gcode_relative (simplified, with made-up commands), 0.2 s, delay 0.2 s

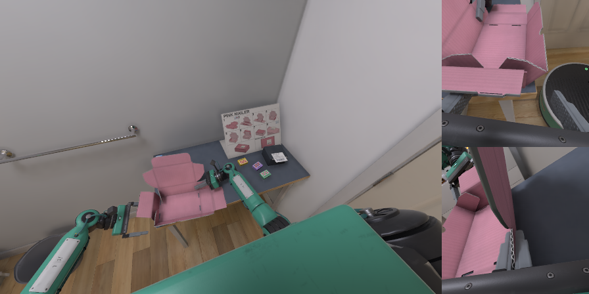R 569 -36 810, 3 94 -33, 93 -15 -33, 2. L 472 223 834, -3 -83 -56, -97 15 -18, 110. Base. Camera 132 -25 1556, 66 -23 -72, -33 -94 0

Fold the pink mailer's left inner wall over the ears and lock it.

T1 G91 G1 X-3.0 Y0.8 Z0.4 A-1.2 B-6.6 C0.0 S0.3
T2 G91 G1 X2.9 Y-12.2 Z9.3 A12.0 B-7.8 C3.6 S110.0
